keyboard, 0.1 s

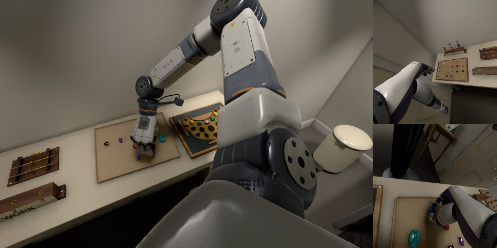R -125 533 387, 0 100 0, -22 0 -98, 6, tips 15 32 124, 15 62 125, 6 44 71, -10 40 64, -22 39 57. L -579 190 -38, 0 100 0, 86 0 -51, 96, tips 15 12 123, 21 -106 124, 4 -106 125, -13 -107 122, -28 -104 102. Head -59 46. Camera 568, 0 72 70, 100 0 0

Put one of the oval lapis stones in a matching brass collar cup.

R> r1 x3
